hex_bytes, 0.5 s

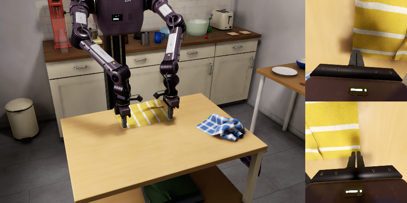R -148 757 1168, 0 100 0, 34 0 -94, 5. L 97 755 1257, 0 100 1, -35 -1 94, 1. Base. Camera 1597, 0 47 88, 100 0 0

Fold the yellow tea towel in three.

7FE7E97BA7DD805800B1F8008197BE80F7FE803B10800800800
